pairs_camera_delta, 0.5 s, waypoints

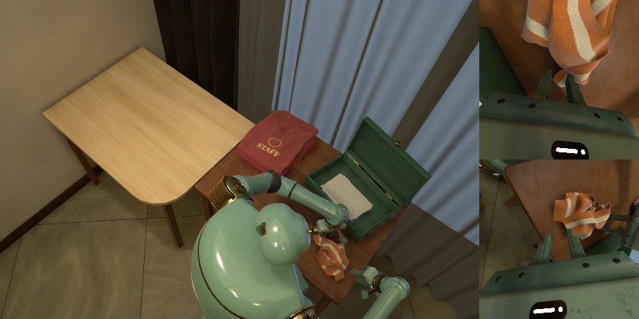R 470 470 1554, -41 6 91, -53 -83 -19, 31. L 377 325 1680, -2 54 84, -99 12 -10, 28. Base. Camera 1615, 2 -54 -84

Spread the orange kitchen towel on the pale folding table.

L: position x=-2 y=+7 z=+10 | base forward=+0 left=+0 turn_left=+0.0
